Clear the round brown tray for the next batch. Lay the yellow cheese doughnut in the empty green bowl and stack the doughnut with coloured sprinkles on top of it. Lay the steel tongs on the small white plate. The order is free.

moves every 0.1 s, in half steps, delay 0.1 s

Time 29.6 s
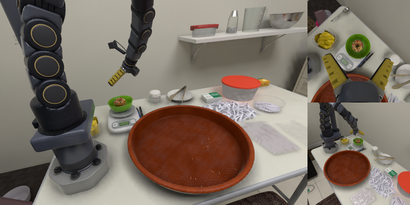C528 R465549398453580536561500579088e495473349

hold
hold
hold
hold
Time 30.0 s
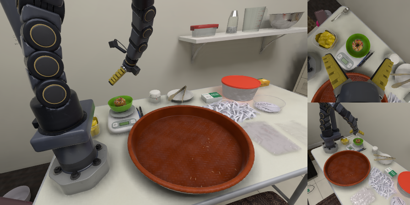C528 R465549398452580536561500579088e495472348

hold
hold
hold
hold
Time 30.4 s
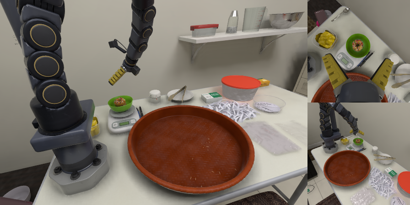C528 R465549398452580536561500579088e495472348

done
